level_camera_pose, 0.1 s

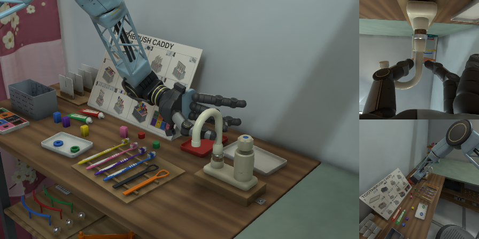R 91 530 1036, 73 21 -65, 66 -1 75, 26, tips 0 -26 176, 30 121 160, 0 24 178, -30 121 160. Camera 683, 0 44 90, 100 0 0
R523632509573521435566499575026t500500500i500500500m500500500r500500500

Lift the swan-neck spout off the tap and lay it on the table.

R523632509573521435566499575018t500505500i500503497m500496500r500503497
